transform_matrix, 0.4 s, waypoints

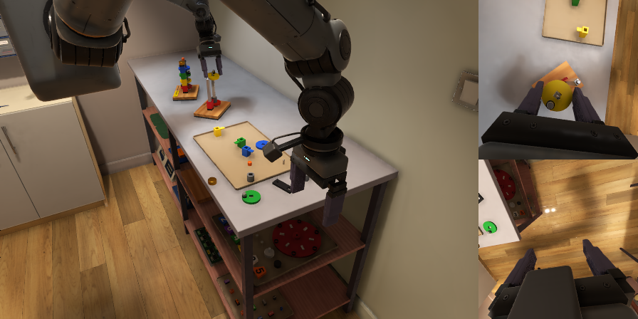R 346 -523 259, 0 0 -100, 0 -100 0, 94. L 519 438 176, -5 -42 -91, -100 2 4, 57. Base. Camera 26 -896 686, 34 75 -57, 90 -43 -3
right matrix: 1.000 0.000 0.000 0.346 0.000 -1.000 0.000 -0.523 0.000 0.000 -1.000 0.259; gripper: 0.094
left matrix: -0.005 -0.999 -0.045 0.519 -0.909 0.023 -0.416 0.438 0.417 0.039 -0.908 0.176; gripper: 0.057
base: 0.000 0.000 0.000

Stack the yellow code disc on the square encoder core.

right matrix: 1.000 0.000 0.000 0.346 0.000 -1.000 0.000 -0.524 0.000 0.000 -1.000 0.259
left matrix: 0.011 -0.999 -0.036 0.517 -0.917 0.004 -0.400 0.443 0.400 0.038 -0.916 0.173; gripper: 0.047
